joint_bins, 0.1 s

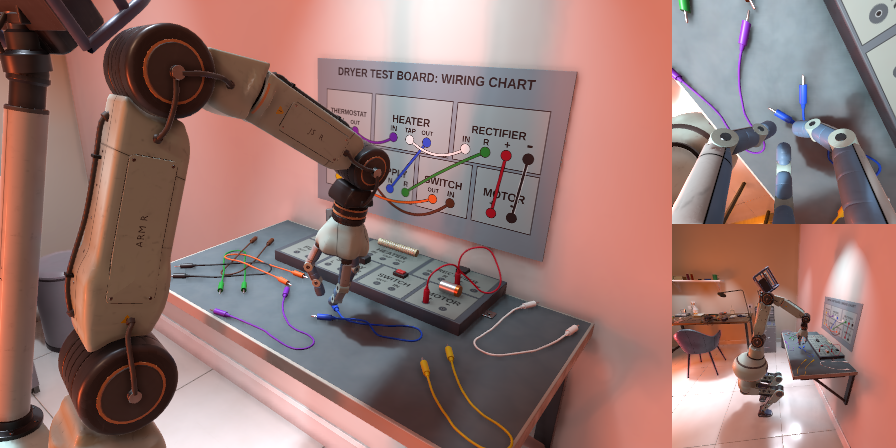R joints 11 -4 112 12 65 47, 373 -23 62, -9 17 -98, 44 -88 -19, 22, tips 0 -19 147, 17 10 147, -16 9 146. Torso joints 19. Base. Camera -222 -545 505, 71 61 -36, 66 -76 1

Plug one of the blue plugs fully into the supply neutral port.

127 129 130 128 126 128 27 128 130 127 125 126 127 131 126 127 128 128 128 128
